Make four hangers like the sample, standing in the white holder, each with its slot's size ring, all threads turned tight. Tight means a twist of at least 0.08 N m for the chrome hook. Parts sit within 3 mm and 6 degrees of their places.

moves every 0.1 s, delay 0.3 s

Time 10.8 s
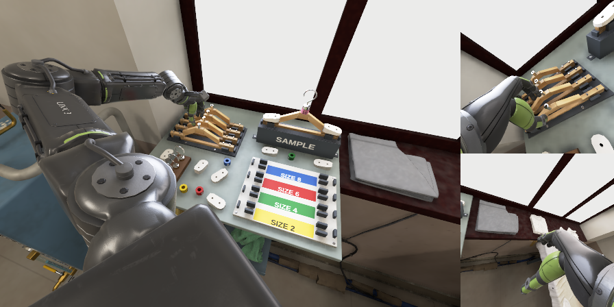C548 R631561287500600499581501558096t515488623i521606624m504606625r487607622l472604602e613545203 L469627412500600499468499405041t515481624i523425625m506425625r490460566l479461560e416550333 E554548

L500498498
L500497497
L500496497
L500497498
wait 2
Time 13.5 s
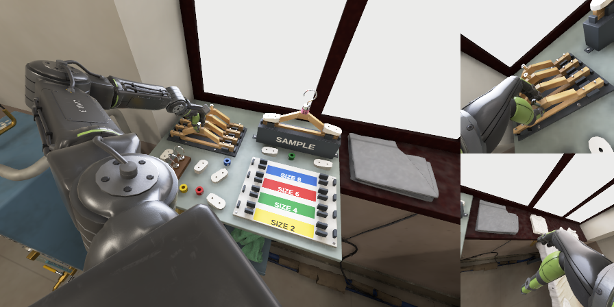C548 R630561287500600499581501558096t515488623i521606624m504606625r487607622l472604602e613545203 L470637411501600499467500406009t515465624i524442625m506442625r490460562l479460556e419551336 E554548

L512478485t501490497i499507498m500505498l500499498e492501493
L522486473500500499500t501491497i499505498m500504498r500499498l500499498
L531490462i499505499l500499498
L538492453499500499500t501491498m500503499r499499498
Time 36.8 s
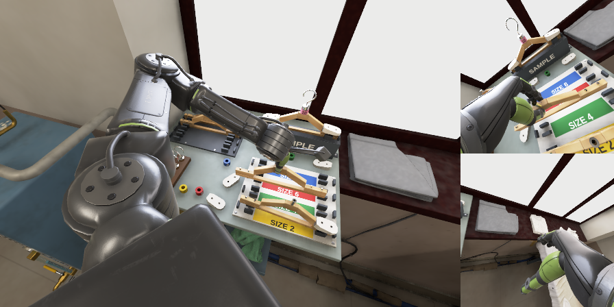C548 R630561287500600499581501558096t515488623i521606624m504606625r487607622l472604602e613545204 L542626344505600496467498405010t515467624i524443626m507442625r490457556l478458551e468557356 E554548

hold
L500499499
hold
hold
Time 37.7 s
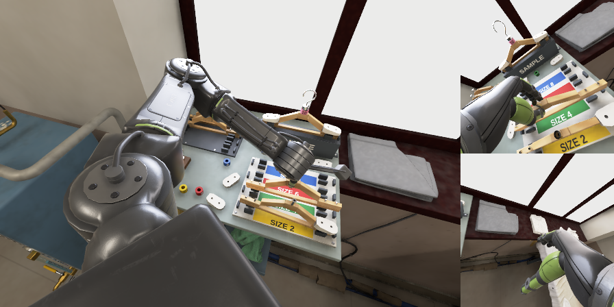C548 R630561287500600499581501558096t515488623i521606624m504606625r487607622l472604602e613545204 L548629338506600495468497405010t515467624i524443626m507442625r490457556l478458551e474559356 E554548

hold
L499500499501498500500
L499501498502496500500
L500502498502497500500
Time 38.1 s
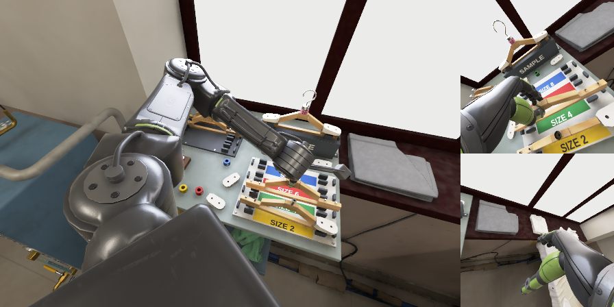C548 R630561287500600499581501558096t515488623i521606624m504606625r487607622l472604602e613545204 L547629338506600495468497405010t515467624i524443626m507442625r490457556l478458551e474559356 E554548

L500502499
L499505499
L499508499
L498510499
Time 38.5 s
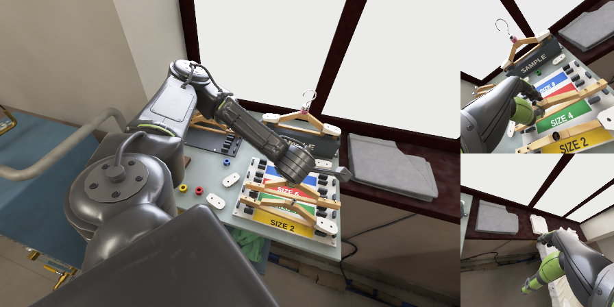C548 R630561287500600499581501558096t515488623i521606624m504606625r487607622l472604602e613545204 L547630338506600497471499404010t515467624i524443626m507442625r490457556l478458551e476560356 E554548

L497510499
L498509499501500502500
L501507499501500503500
L504507497501500504500
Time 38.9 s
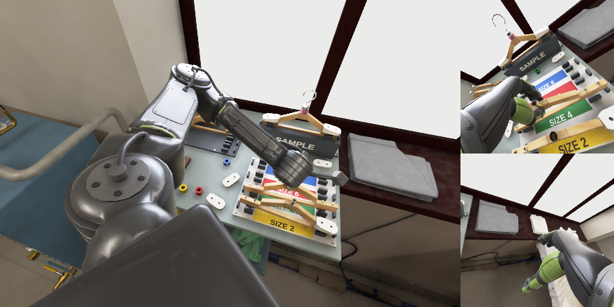C548 R630561287500600499581501558096t515488623i521606624m504606625r487607622l472604602e613545204 L547635338506600497471499404010t515467624i524443626m507442625r490457556l478458551e476563356 E554548

L505506497502500504500e518501498
L503503498501500503500
hold
hold
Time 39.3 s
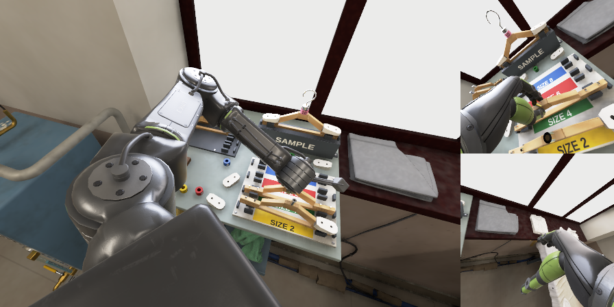C548 R630561287500600499581501558096t515488623i521606624m504606625r487607622l472604602e613545204 L548639337500600499471499404010t515467624i524443626m507442625r490457556l478458551e482564355 E554548

hold
Lt502493498i499505498
Lt501498499i500502499m500501499
Lt500501500i500499500m500499500
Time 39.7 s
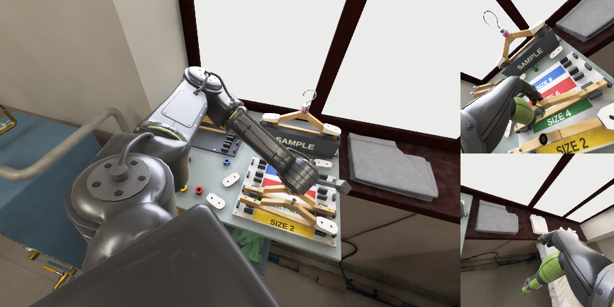C548 R630561287500600499581501558096t515488623i521606624m504606625r487607622l472604602e613545204 L548639337499600499471499404010t515467624i524443626m507442625r490457556l478458551e483564355 E554548

Lt500503500i500497500m500496500
L500497499t500504500i500495500m500495500
L500494499t500516500i500482500m500484500r500502504l500502504
L499483499t500516500i500480500m500482500l500501503
L498470499r500502507l501502505
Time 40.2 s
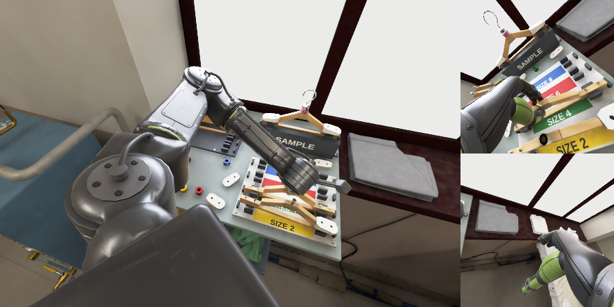C548 R630561287500600499581501558096t515488623i521606624m504606625r487607622l472604602e613545204 L548639337499600499471499404017t515471624i524440626m507438625r490457556l478458551e483563355 E554548

L494457502r500500504l500500503
L487450507r500500504l500500503e478475503
L474453516r500500502l500500502e460476502
Re500500500 L461460524500501500500r500500502e442483497
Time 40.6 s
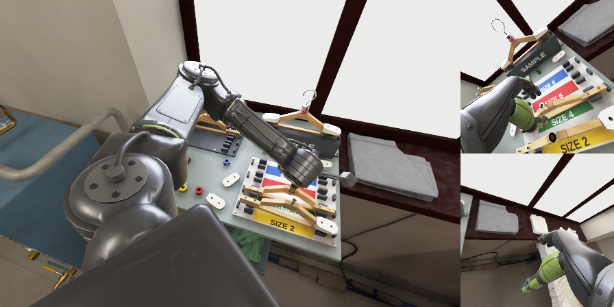C548 R630561287500600499581501558096t515488623i521606624m504606625r487607622l472604602e613545204 L547627338499600499471499404051t515486624i524420626m507421625r490459562l478460556e479558356 E554548

L451472528r500500502
L446481529l501500501
L443489528r500501501
L443494525500501500500
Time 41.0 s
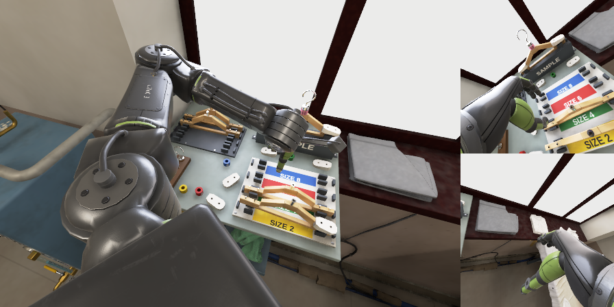C548 R630562287500600499581501558096t515488623i521606624m504606625r487607622l472604602e613546204 L532610348500600499470499404052t515487624i524420626m507420625r490459565l478460558e454551355 E554548

L441498523l500501501e433512454
L440502521e440514449
L439506518500501500500
L438508516
